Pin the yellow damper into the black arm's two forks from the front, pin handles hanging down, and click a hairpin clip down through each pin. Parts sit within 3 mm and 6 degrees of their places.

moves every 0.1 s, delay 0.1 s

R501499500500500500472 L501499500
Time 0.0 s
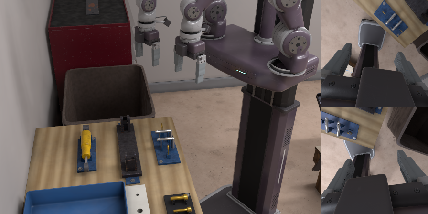C532 R485680620500600500437500578094e521565635 L522666561500600500438500578094e574563568

R499500498500503500500 L506499498
R494501494500508501500 L513499494
R485504486500516501500 L524500488
R476506477500526501500 L537500481
R466509469499537502500 L546499476
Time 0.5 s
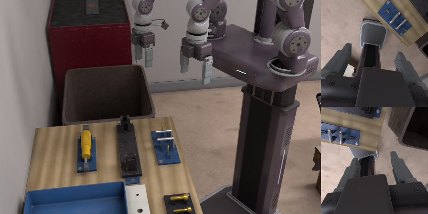C532 R480681616500600500452500588066e518566633 L529666558500600500438500578094e577561567

R457512461498546503500 L551499474
R451513457498551503500 L551499474
R449514456497553503500 L549500475
R448514456497554504500 L541500480
R449514456496554504500 L529499486e517500504
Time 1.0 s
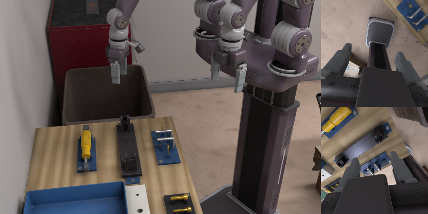C532 R457688595496600500535502594066e502579621 L553666545499600501438499578094e594557566

R450513456495552504500 L516499493e509501504
R451513458495550503500 L507499497e503501502
R458511464495543503500 Le500500500
R467509472496535503500
R477505481497524503500
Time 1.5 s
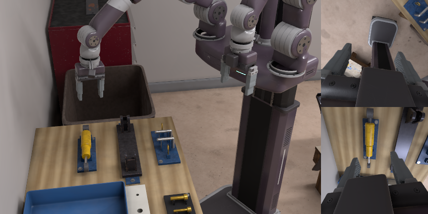C532 R432695574492600499594508533066e488601608 L559666542500600500438500578094e599557567

R488502489498514502500
R495500495
R499499499499501501500
L501500501
hold
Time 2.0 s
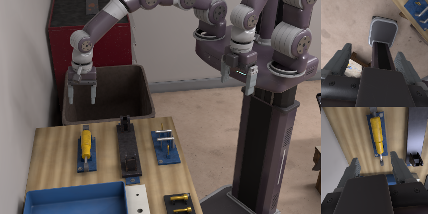C532 R427696570490600498598510515066e485609605 L559666542500600500438500578094e599557567

hold
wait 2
R502498501 L502499501
hold
hold
L501499500
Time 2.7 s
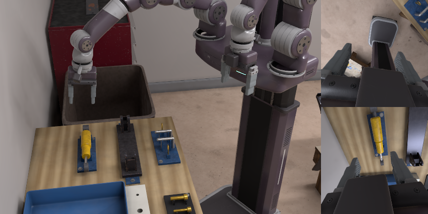C532 R427696570490599498598510516066e485608605 L559666542501600500438500578094e599557567

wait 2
R502503501e500504500 L501503501e500504500
R502509501e500510500 L502509501e500510500
R501515500e500518500 L502516501e500517500
R501520500e499523499 L501521500e498521499
R501526500e499526499 L500526500e495523497
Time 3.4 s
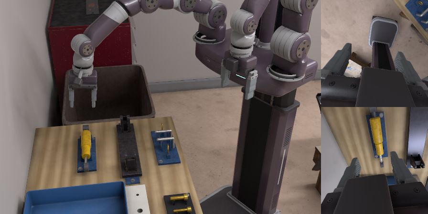C532 R428701570490599498598510516066e485612605 L559671542501600500438500578094e599561567

R501525500e499525499 L501526500e496522497
R501522501e499523500 L501523501e499522499
R501521501e500523500 L501521501e500522500
R501521501e499523500 L501521501e500522500
R501520500e500523499 L501521500e500522500
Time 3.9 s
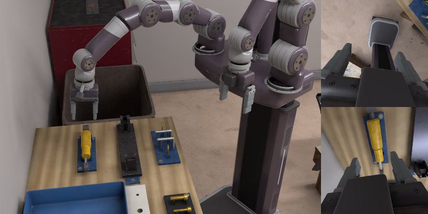C532 R428714570490599498598510516066e485625605 L559684542501600500438500578094e598573567

R501521500e500524500 L501522500e499522500
R501521500e500523500 L501521500e500522500
R500520500e499522500 L501520501e500522500
R501519501e500522500 L501520501e501521500
R501520501e500522500 L501520500e500522500
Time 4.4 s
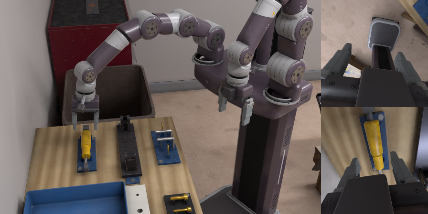C532 R427725570490599498598510516066e485636605 L559696542501600500438500578094e598584567

R501519501e500522500 L501520500e501522500
R501516500e501520500 L501516500e504521502
R501510500e501514500 L501510501e504515502
hold
R501499501
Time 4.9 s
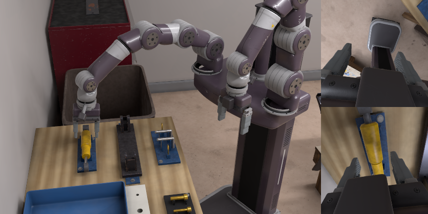C532 R427733570490599498598510516066e485646605 L559704542500600500438500578094e600595568

hold
hold
hold
R501504500
R501509500
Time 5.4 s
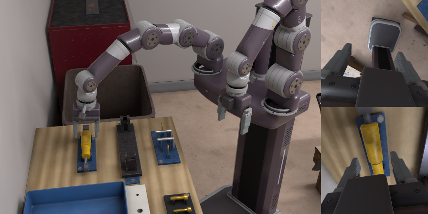C532 R427734570490599498598510516066e485646605 L559704542501600500438500578094e599595567

R499518500500501501500
R498524500
R498525500
R499521501500500501500
R499512501
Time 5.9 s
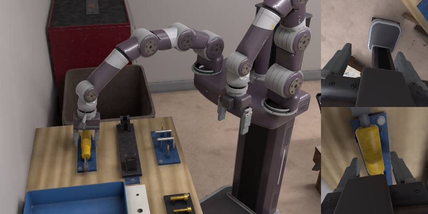C532 R426744569489599499598511515066e483653604 L559704542501600500438500578094e599595567

R500505500500500501460
R501501500500500501460
R501500500500500500460
R502500501500500500490
R502499501500500500490
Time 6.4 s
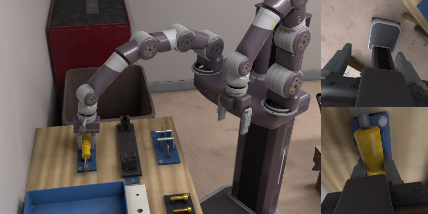C532 R426747569488599499598512515038e483656604 L559704542501600500438500578094e599595567

R502495501500500500490
R502488501
R504475501500498500500
R507463500499495501500
R515457500500487500500
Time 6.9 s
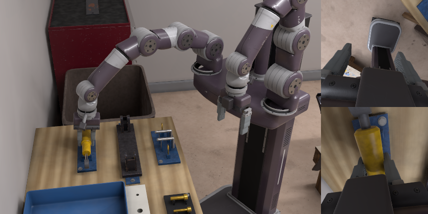C532 R427741570488599498598512517038e484652604 L559704542501600500438500578094e600595568

R521460500500479500500
R524469498500470500500
R524480498500462500500
R524489497501453500500
R524494496501446500500
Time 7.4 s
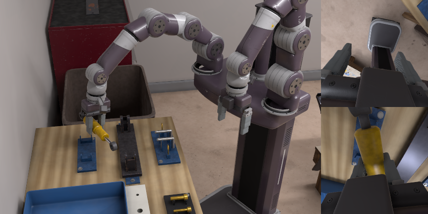C532 R436728569490599493582512556038e491635607 L559704542501600500438500578094e599595567

R525496496501442500500
R525496496500442500500
R525497497500442500500
R525497497501442500500
R525496497501442500500
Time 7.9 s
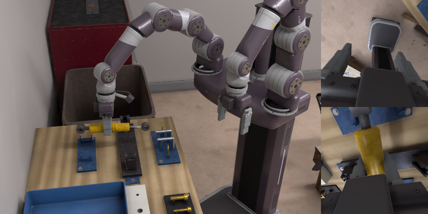C532 R450727567500599488482512598038e495630608 L559704542501600500438500578094e599595567

R525497498501442500500
R524497498501442500500
R523497499501445501500
R521497499501451501500
R518497499501458500500
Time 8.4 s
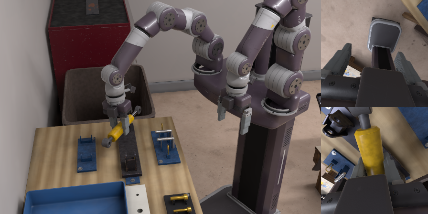C532 R462727566508600495406509533038e499629605 L559704542501600500438500578094e599595567

R513498499501467500500
R510500500501476500500
R507503501501485500500
R504503501500493500500
R502501500
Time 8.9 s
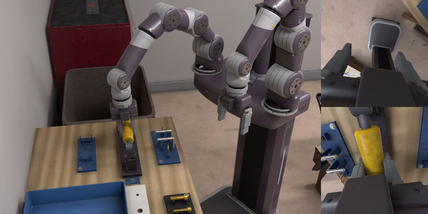C532 R468728566509600502401509486038e502629603 L559704542501600500438500578094e599595567

hold
R500497500500500501500
hold
R501497501
hold
hold
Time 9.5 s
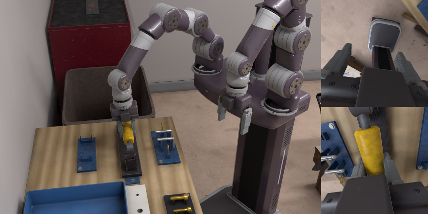C532 R468729566508600501401508486038e502629602 L559704542501600500438500578094e599595567

R501498501500499499500
R501500501500499498500
R501505501499499498500
R501510501
R501515501500500499500
R501516501
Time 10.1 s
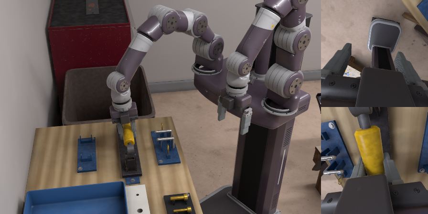C532 R468732566511599501402511484038e500631602 L559704542501600500438500578094e599595567

R501513501
R501507501
R501502501
hold
hold
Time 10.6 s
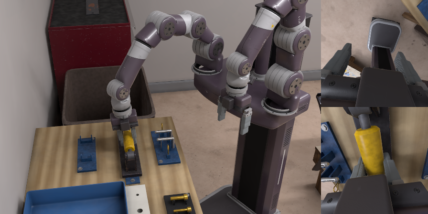C532 R468739566512599501402512484038e499635600 L559704542501600500438500578094e599595567

hold
R501499501500500500525
hold
hold
hold
R501494501500500501500
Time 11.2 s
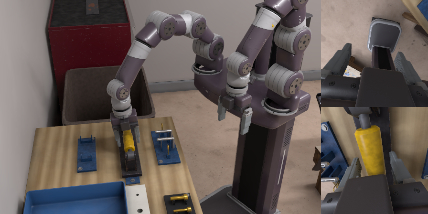C532 R468739566511599501402511484063e499635600 L559704542501600500438500578094e599595567

R500485500500500502500
R502475500500497502500
R506468501499493503500
R518475503498483503472
R533489504498468502500
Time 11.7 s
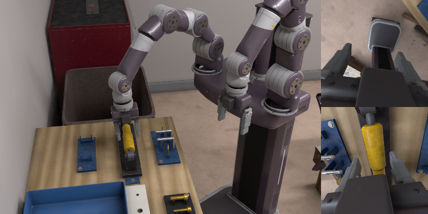C532 R469730566508600501402508480063e502629603 L559704542501600500438500578094e599595567

R545501506498455502500
R554506506497446502500
R558507507498442502500
R559507508498442502500
R554506507499446501500
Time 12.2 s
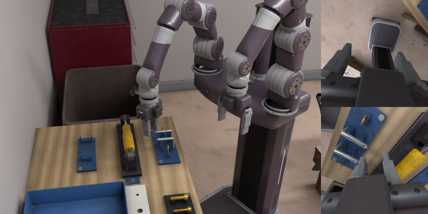C532 R489729568503600500439502421035e517619604 L559704542501600500438500578094e599595567

R544505506499455501500
R532504504500468500500
R517502503500483500500
R507501501
hold
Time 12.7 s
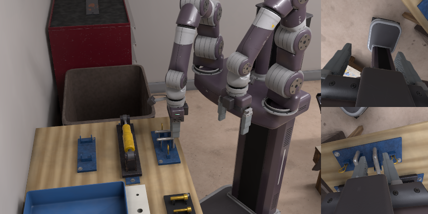C532 R512732571500600500515500401035e528616604 L559704542501600500438500578094e599595567

R500499500500500499500
R500499501
hold
hold
hold
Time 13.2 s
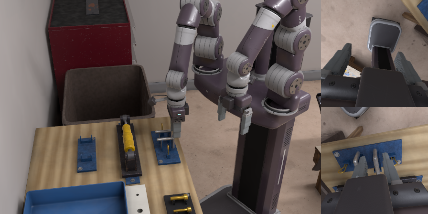C532 R512732571501600500516500401035e528616604 L559704542500600500438500578094e599595567

R500504500
R500509501
R501516501
R501521501
R500519501499501501500
R500513501
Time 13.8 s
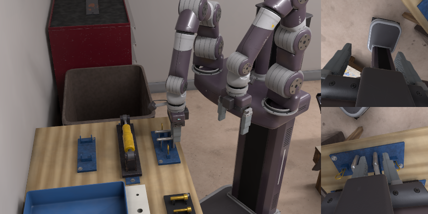C532 R512739572501600500516500401035e526620601 L559704542500600500438500578094e599595567

R501506501
hold
hold
R500499501500500500466
hold
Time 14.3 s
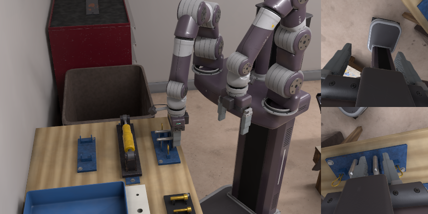C532 R512742571500600499515499401035e525623599 L559704542500600500438500578094e599595567

hold
hold
R501498500
R501493500
R500487499
R501481492
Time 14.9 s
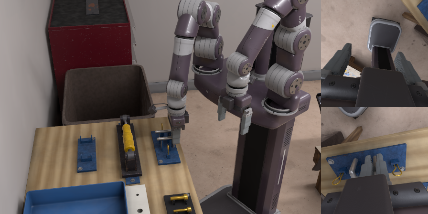C532 R512741571500600499515499401011e525622599 L559704542501600500438500578094e599595567

R503479482
R504486465
R502495452
R491503452
R478507461
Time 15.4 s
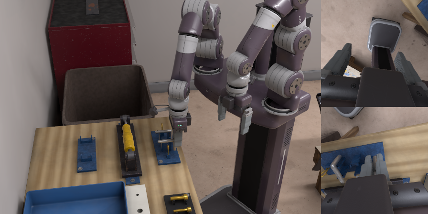C532 R514734558500600500515500401011e528622596 L559704542500600500438500578094e599595567

R465509476499500499500
R459510488
R465508495
R477505498
R490501500
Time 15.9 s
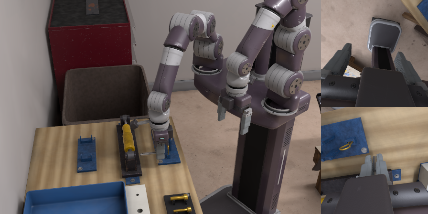C532 R497739545502600500515500401011e519632589 L559704542501600500438500578094e599595567

R497500501
hold
hold
hold
hold
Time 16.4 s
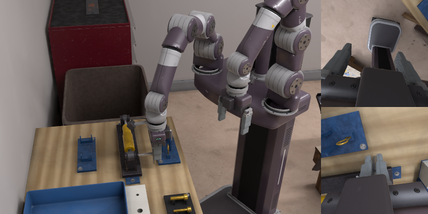C532 R495739545501600500515499401011e517633589 L559704542500600500438500578094e599595567

hold
R500499501
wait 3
R496499500
R491498499
R488498498493500499500
R487499497485500497500
